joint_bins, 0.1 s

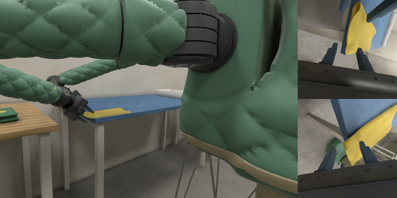R joints 95 -12 -120 58 114 -107 -110, 772 192 815, -32 -56 -77, -1 -81 59, 60. L joints 87 67 -109 120 -75 21 -138, 682 202 814, 30 -75 -58, 0 -61 79, 49. Torso joints 582. Base. Camera -145 581 1040, 70 -70 -14, -70 -71 4

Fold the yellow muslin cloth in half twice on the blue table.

130 129 125 131 131 131 128 139 133 126 122 128 126 125 132 113 127 128 128 128
